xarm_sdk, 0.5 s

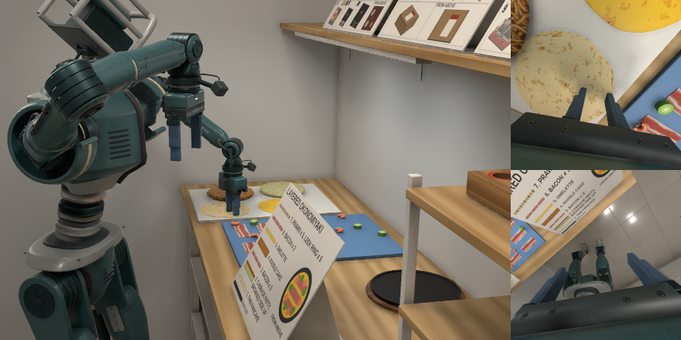R 323 -142 398, 0 0 -100, 0 -100 0, 110. L 208 570 26, -1 0 -100, 72 -69 -1, 35. Base. Camera 814 -1423 711, -25 93 -25, 97 26 0
right.set_servo_cartesian([323.1, -141.7, 397.9, -179.8, 0.0, 0.0])
right.set_gripper_position(850)
left.set_servo_cartesian([207.5, 569.8, 25.8, -179.7, 0.2, 46.0])
left.set_gripper_position(270)
base.move(0.0, 0.0, 0.0)

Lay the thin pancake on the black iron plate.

right.set_servo_cartesian([323.3, -141.0, 397.8, -179.9, 0.0, 0.0])
left.set_servo_cartesian([205.7, 570.8, 21.7, -179.2, 0.4, 46.3])
left.set_gripper_position(85)
base.move(-0.1, 0.0, 0.0)
